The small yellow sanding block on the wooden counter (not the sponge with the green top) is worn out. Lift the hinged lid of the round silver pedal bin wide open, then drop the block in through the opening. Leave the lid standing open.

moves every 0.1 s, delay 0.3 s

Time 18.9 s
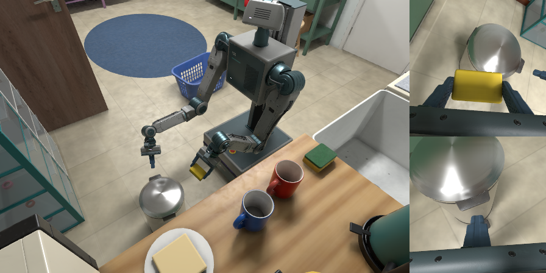C548 R426793448508578438401500487000e493747539 L494752416450583475427475564079e578762473

R503519492
R503512491498500500500
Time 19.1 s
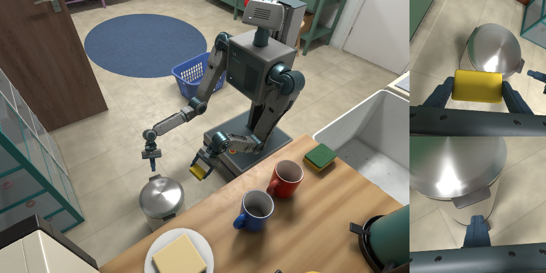C548 R426800447509576435401500487000e492747539 L494752416450583475427476564079e578762473

R504506489
R504502487
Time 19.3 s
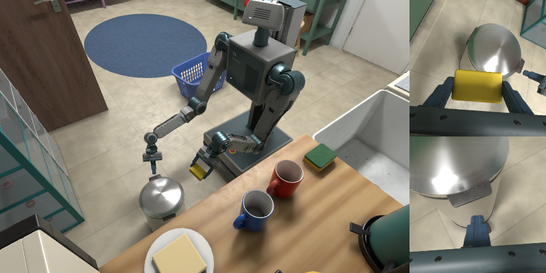C548 R427805446508574433401500488000e491747539 L494752416450583475427476564079e578762473

R505498487
R504494488
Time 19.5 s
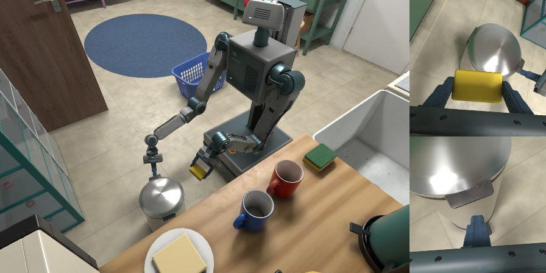C548 R427807444508574433401500488000e491746538 L494752416450583475427476564079e578762473

R503490492
R501486496
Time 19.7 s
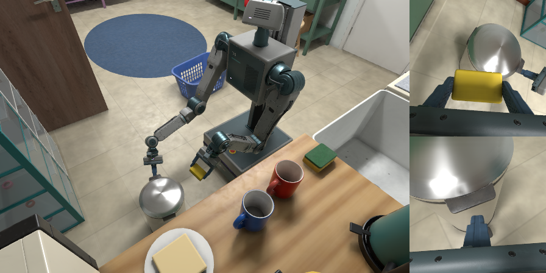C548 R428808442508573432401500488000e490745536 L494752416450583475427476564079e578762473

R501484499
R501483500
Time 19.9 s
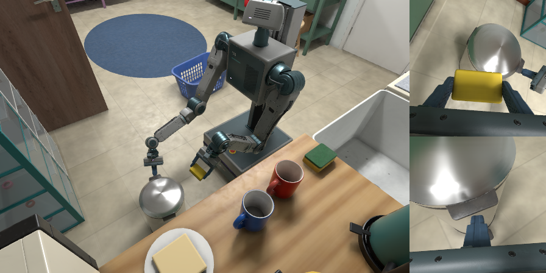C548 R429807440508573433401500488000e490744535 L494752416450583475427475564079e578762473

R501480500
R501475499
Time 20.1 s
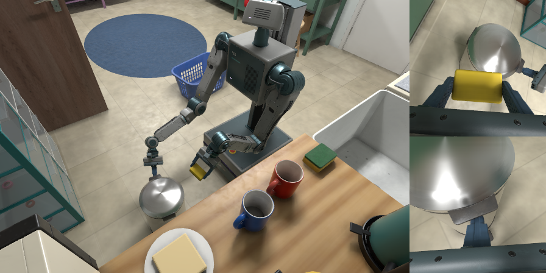C548 R429804439508573433401500488000e491744534 L494752416450583475427475564079e578762473

R502466497500499500500
R503457493500498500500
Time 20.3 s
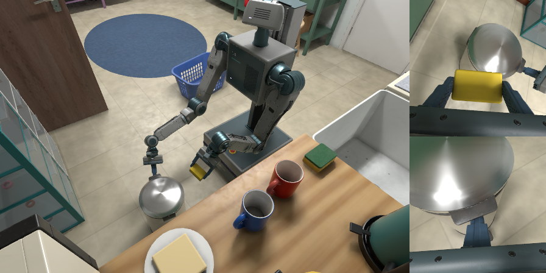C548 R429802439508573433401500488000e492744534 L494752416450583475427475564079e578762473

R505449488499496500500
R507444483498494500500
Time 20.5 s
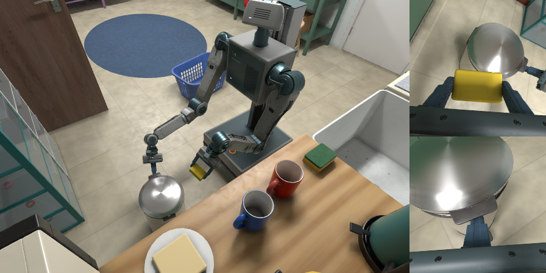C548 R429798439508574433401500488000e492745535 L494752416450583475427475564079e578762473

R510443477496492499500
R513443472493490498500
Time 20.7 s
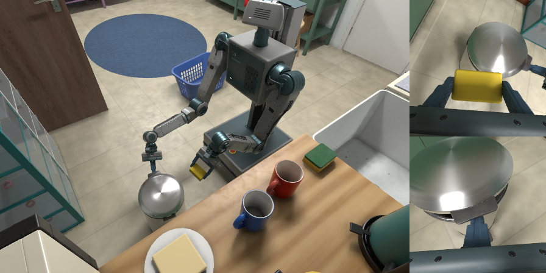C548 R430790438509574433401500486000e493745534 L494752416450583475427476564079e578762473

R516445467490489497500
R518448464488488497500
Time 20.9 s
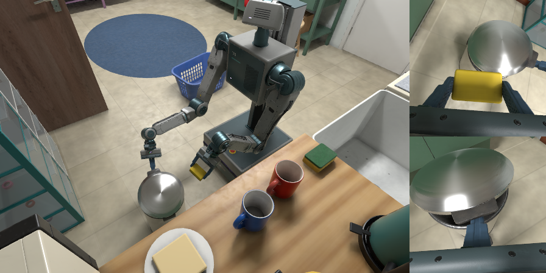C548 R431780435512573433402500482000e493744532 L494752416450583475427476564079e578762473

R519451460486489496500
R521453457484491495500
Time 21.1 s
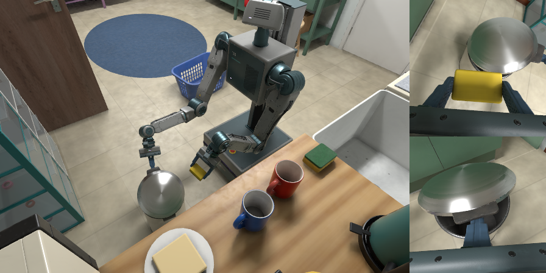C548 R433771430517570430403500476000e492741529 L494752416450583475427476564079e578762473

R522458454483494494500
R523462452483497493500
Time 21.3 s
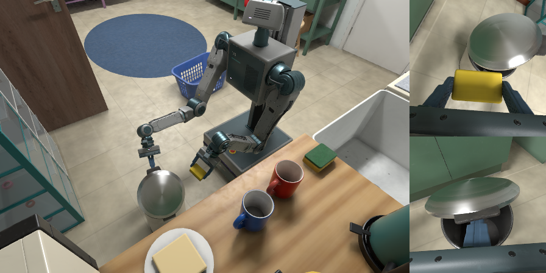C548 R436762424523564427405500469000e490738525 L494752416450583475427476564079e578762473

R524466450483499493500
R525470449484500493500
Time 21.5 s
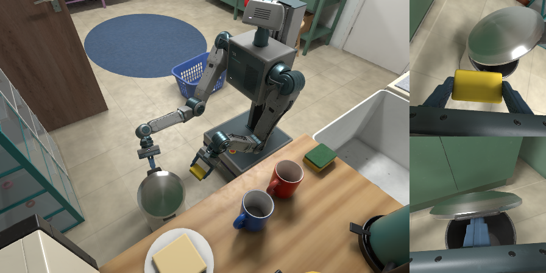C548 R440754416529556423407500464000e489734521 L494752416450583475427476564079e578762473

R525474450485501494500
R523479452487501496500
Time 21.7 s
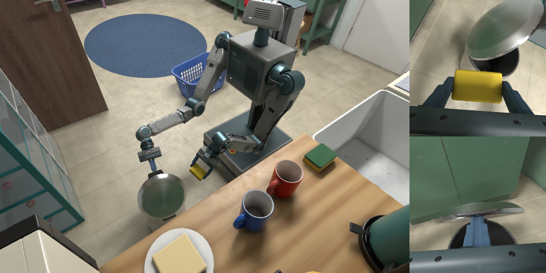C548 R444747407533546418407500463000e489730517 L494752416450583475427476564079e578762473

R520485457490501497500
R518490464493501498500
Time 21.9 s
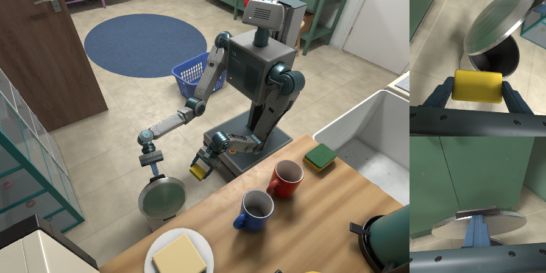C548 R448743398535537414407500463000e490727513 L495752416450583475427476564079e578762473

R514494473495501498500
R510496481
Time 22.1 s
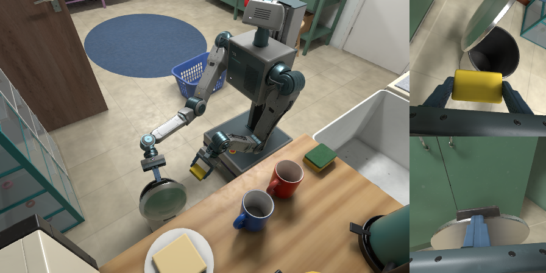C548 R452739389535529411407500463000e490723509 L495752416450583475427475564079e578762473

R503497495
R497497508
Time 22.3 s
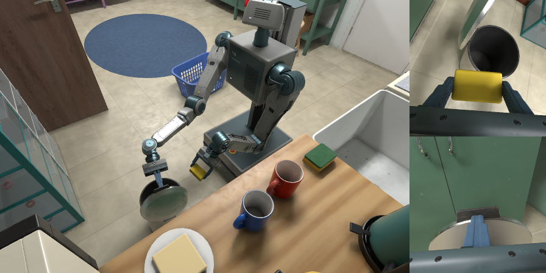C548 R455738383535525410407500463000e490718506 L494752416450583475427475564079e578762473

R492497521
R488496527
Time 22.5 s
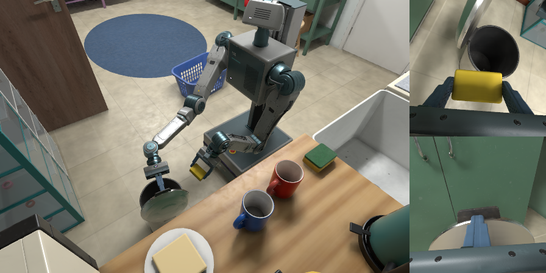C548 R457738380535523409407500464000e489714503 L494752416450583475427475564079e578762473

R488496528
R490496525
